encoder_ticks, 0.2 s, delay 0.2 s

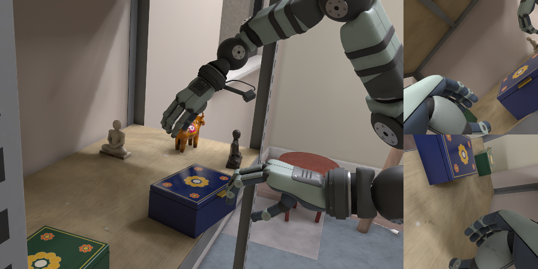R joints 143 0 -63 106 -69 -3 -60, 493 -419 95, 28 -33 -90, 77 64 0, 38, tips 12 14 104, 18 65 105, 3 65 105, -10 65 102. L joints 125 21 55 121 3 44 -45, 505 -87 93, 45 -47 -76, -63 44 -64, 33, tips 12 -17 104, 18 -62 106, 4 -64 105, -10 -64 102. Torso joints 755. Camera 782 351 365, -38 -87 -32, -92 38 9
3673,2052,1328,3250,1265,2009,1368,38,12,14,104,18,65,105,3,65,105,-10,65,102,3468,2286,2670,3428,2085,2551,1535,33,12,-17,104,18,-62,106,4,-64,105,-10,-64,102,755

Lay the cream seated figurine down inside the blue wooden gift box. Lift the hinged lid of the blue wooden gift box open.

3600,2224,1390,2904,1296,1931,1487,38,12,14,104,18,65,105,3,65,105,-10,65,102,3322,2203,2586,3381,1614,2561,1102,36,12,-15,105,18,-63,106,4,-64,106,-10,-64,102,755
